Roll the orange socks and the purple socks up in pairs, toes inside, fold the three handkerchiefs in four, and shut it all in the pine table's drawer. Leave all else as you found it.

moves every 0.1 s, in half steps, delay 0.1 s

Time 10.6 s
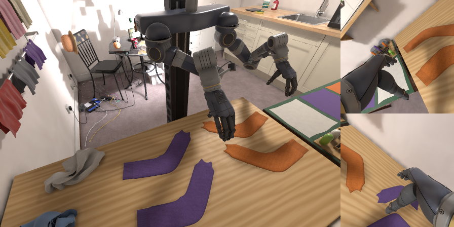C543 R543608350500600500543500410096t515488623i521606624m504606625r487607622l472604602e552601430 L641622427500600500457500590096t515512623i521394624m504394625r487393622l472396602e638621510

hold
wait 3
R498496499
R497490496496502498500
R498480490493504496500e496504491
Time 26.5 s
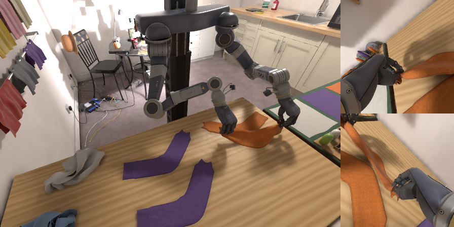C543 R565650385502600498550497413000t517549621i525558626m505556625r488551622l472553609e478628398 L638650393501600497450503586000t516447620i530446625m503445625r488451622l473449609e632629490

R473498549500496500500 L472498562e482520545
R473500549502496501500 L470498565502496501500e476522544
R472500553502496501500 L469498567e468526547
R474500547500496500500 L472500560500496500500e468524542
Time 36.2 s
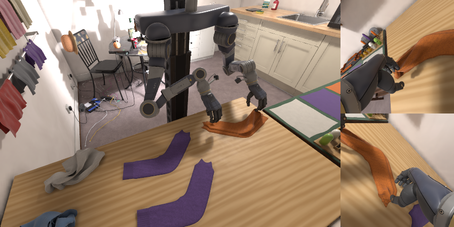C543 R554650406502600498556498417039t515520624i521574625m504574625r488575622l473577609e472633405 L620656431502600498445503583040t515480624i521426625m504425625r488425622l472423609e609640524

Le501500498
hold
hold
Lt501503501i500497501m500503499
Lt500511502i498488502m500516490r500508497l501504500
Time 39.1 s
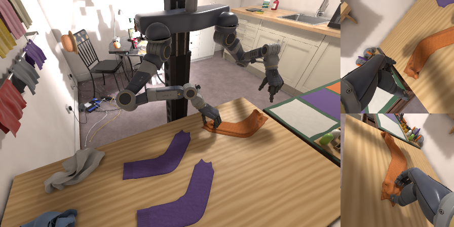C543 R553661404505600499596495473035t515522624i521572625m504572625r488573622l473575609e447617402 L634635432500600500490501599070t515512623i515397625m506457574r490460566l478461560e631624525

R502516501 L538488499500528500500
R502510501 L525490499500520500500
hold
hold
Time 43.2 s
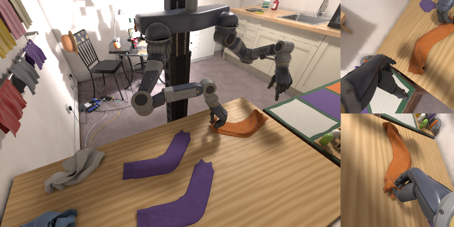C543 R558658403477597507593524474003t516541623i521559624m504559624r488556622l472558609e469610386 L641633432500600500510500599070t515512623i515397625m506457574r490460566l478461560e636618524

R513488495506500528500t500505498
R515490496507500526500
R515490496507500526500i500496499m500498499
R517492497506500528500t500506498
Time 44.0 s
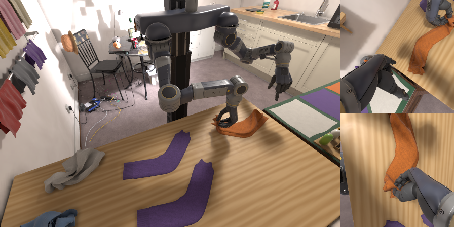C543 R564654401439578517575563479002t516541623i521558625m504558624r488554622l472557609e499599382 L642633432500600500510500599070t515512623i515397625m506457574r490460566l478461560e636618524

R515504496505498518500l500499500
R513506495505500518500i500495499e547488512
R513510495504500520500m500498499e552488517
R515512496504500520500
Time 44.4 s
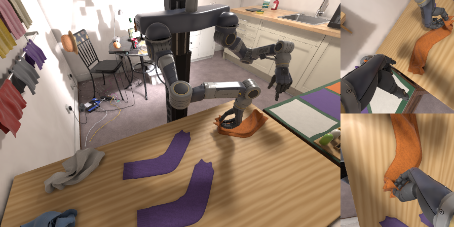C543 R567654400428567520564575482002t516540623i521558625m504557625r488554622l472556609e510597384 L642633432500600500510500599070t515512623i515397625m506457574r490460566l478461560e636618524

R517514497506500519500t500507498m500497499r500499500
R513514495505500518500l501499500
R507508499504500511500
R500502500i499495498
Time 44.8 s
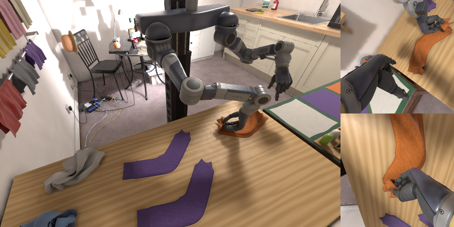C543 R571657399419554523552584485002t516540623i521557625m504557625r488553622l472555609e521596390 L642633432500600500510500599070t515512623i515397625m506457574r490460566l478461560e635618524

Rt500508497
hold
hold
hold
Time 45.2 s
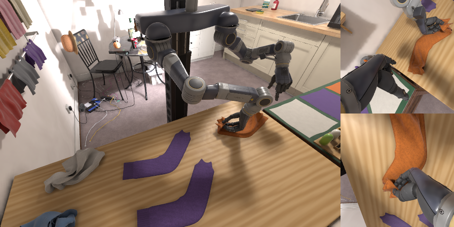C543 R571657399418553523551585486002t516540623i521557625m504557625r488553622l473555609e523596390 L641633432500600500510500599070t515512623i515397625m506457574r490460566l478461560e635618524

R505504498
R511508496
R512508499
R509506500
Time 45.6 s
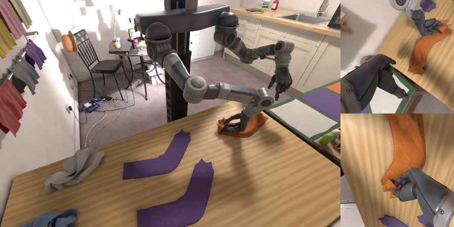C543 R573658399418553523551585486002t516540623i521557625m504557625r488553622l473555609e524597391 L642633432500600500510500599070t515512623i515397625m506457574r490460566l478461560e635618524

hold
R500500500
Rt500504499i500496499m500498500r500501500l500501500
Rt500497500i500501500m500502500r500506500l499506500
R497496501t499493501i500503500m500504500r500508500l499508500
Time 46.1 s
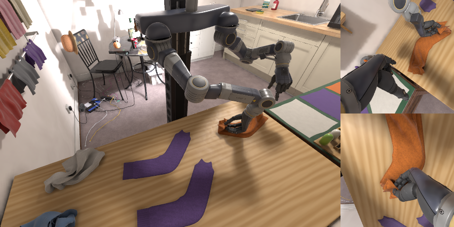C543 R574659398418553523551585486002t516540623i521557625m504557625r488553622l473555609e526597393 L641633432500600500510500599070t515512623i515397625m506457574r490460566l478461560e635618524

Rt499493501i500504500m500504500l500507500
Rt500494501
Rt500495500i500503500m500503500r500504500l500504500
Rt500497500l500503500
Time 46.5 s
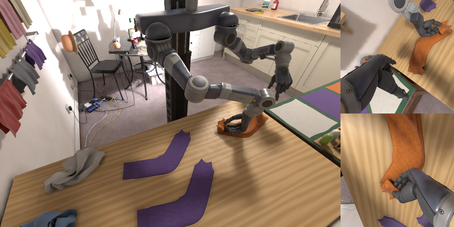C543 R574659398418553523551585486013t515533624i521561625m504561625r488561622l472563609e526597393 L642633432500600500510500599070t515512623i515397625m506457574r490460566l478461560e635618524

R500498500t500496500i500504500m500504500r500504500l500504500
R500496500
Rr500502500l500502500
R502496501499500497500m500501500
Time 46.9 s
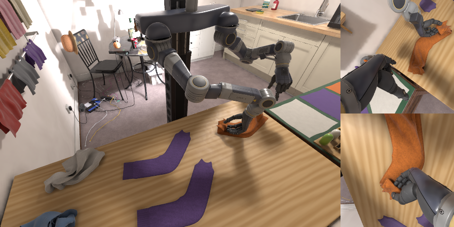C543 R574659398418553523551585486021t515529624i521565625m504565625r488565622l472567609e526596393 L642633432500600500510500599070t515512623i515397625m506457574r490460566l478461560e635618524

R505494498498500495500t500499500i500501500m500501500r500501500l500501500
R511494496497500492500m500501500
R516494495497500492500t500499500m500501500r500501500l500501500
R518492495499500493500m500501500l500501500
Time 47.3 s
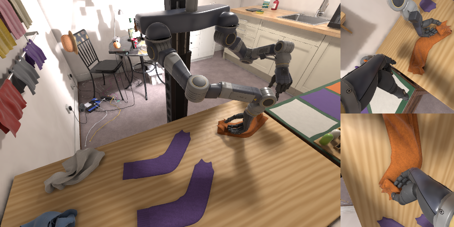C543 R576658398420556523554583485023t515528624i521566625m504566625r488566622l472568609e526596392 L642633432500600500510500599070t515512623i515397625m506457574r490460566l478461560e635618524

R517492497498500495500t500499500i500501500m500501500r500501500l500502500
R513492497496500494500l500501500
R508492497497500492500t500497500i500503500m500503500r500503500l500503500
R501490498495500482500
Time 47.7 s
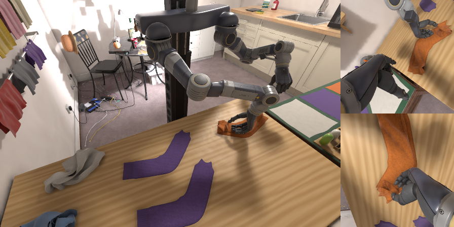C543 R580657397423560522558580484025t515527624i521567625m504567625r488567622l472570609e528595393 L642633432500600500510500599070t515512623i515397625m506457574r490460566l478461560e635618524

R495486502493500474500t500495500i500504500m500504500r500505500l500504500
R492484503494500472500i500503500m500503500l500503500e445498466
R494482504494500472500t500496500i500504500m500504500r500504500l500504500e450494471
R495480502492500471500t500497500i500504500m500504500r500503500l500504500e450500475
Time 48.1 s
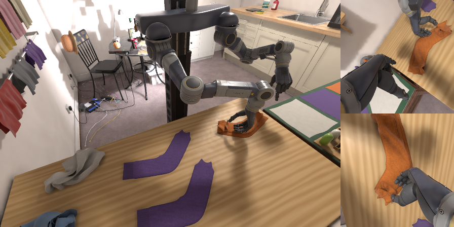C543 R581655396434573519570569480033t515522624i521571625m504571625r488572622l472573609e519594387 L641633432500600500510500599070t515512623i515397625m506457574r490460566l478461560e635618524

R493478501492500471500t500496500i500504500m500504500r500504500l500504500
R490478502494500472500t501496500i500504500m500504500l500504500
R489478504494500472500t501496500i500503500m500503500r500504499l500503500
R489476504494500472500t500496500i500504500m500504500r500504499l500504500
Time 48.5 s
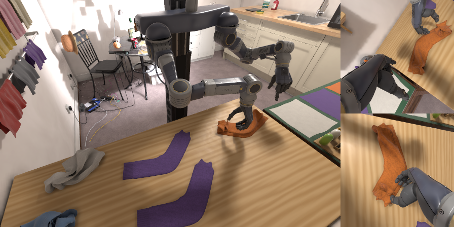C543 R581651396451586514583551477042t515518624i521576625m504576625r488576622l472578609e506595382 L642633432500600500510500599070t515512623i515397625m506457574r490460566l478461560e636618524

R489476504493500474500r500503500
R492486503495500484500
hold
R497500501
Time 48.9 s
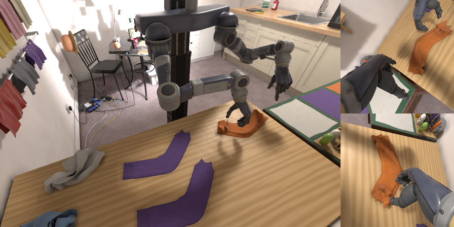C543 R580647397467594509591534475050t515515624i521579625m504580625r488580622l472582609e496597381 L641632432500600500510500599070t515512623i515397625m506457574r490460566l478461560e636618524

hold
hold
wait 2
R496498503
hold
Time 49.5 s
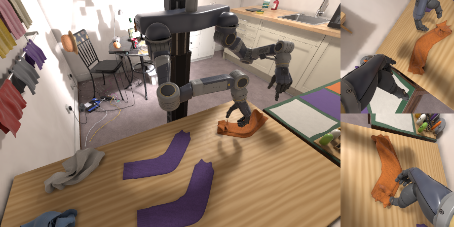C543 R580647397467594509590534475050t515515624i521580625m504580625r488580622l472582609e496597381 L641633432500600500510500599070t515512623i515397625m506457574r490460566l478461560e636618524

hold
hold
R478500505497500487500
R460500509494500472500e422520499
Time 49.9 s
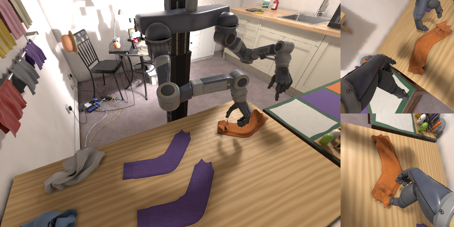C543 R579647397468594509591533475050t515515624i521580625m504580625r488580622l472582609e496597381 L642633432500600500510500599070t515512623i515397625m506457574r490460566l478461560e636618524

R454498511492500467500e405530506
R456500512491500469500e410538515
R462502513491500469500e412542525
R466504510493500470500e413544535
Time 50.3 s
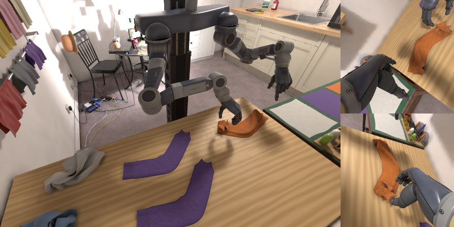C543 R571647399491600502596509473050t515515624i521580625m504580625r488580622l472582609e478603382 L641633432500600500510500599070t515512623i515397625m506457574r490460566l478461560e635618524

R469504509493500470500e413544544
R471506510491500469500e415546554
R473508509491500469500e420544563
R477508506493500470500
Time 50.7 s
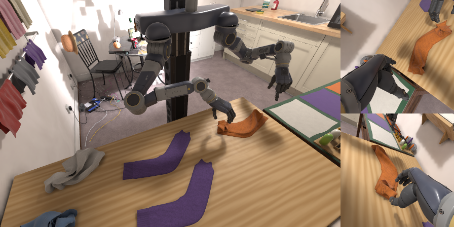C543 R565648401515599495595484473050t515515624i521580625m504580625r488580622l472582609e459613392 L641633432500600500510500599070t515512623i515397625m506457574r490460566l478461560e635618524

R479508505493500470500
R482510505491500469500
R487512505491500469500
R489512504493500470500
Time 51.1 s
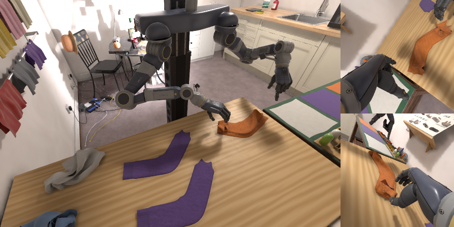C543 R563650402538592489588460475050t515515624i521580625m504580625r488580622l472582609e443621409 L641633432500600500510500599070t515512623i515397625m506457574r490460566l478461560e635618524

R495514502495500475500
R497518501495500482500
R500524500496500485500
R502528501496500485500
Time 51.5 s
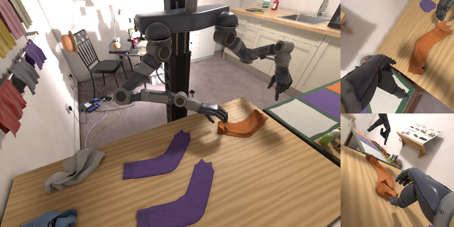C543 R562653402553583485580445477050t515515624i521580625m504580625r488580622l472582609e437625422 L641633432500600500510500599070t515512623i515397625m506457574r490460566l478461560e636618524

R504530500496500485500
R504530500495500487500
R502520501
hold
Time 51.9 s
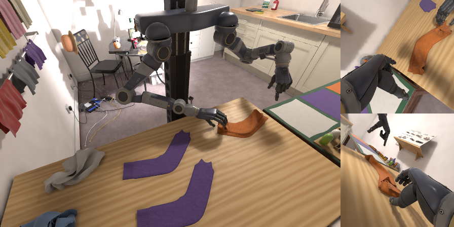C543 R564660401562577482574436479050t515515624i521580625m504580625r488580622l472582609e437629430 L641633432500600500510500599070t515512623i515397625m506457574r490460566l478461560e636618524

hold
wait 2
R500498500
hold
R500500500501500498500
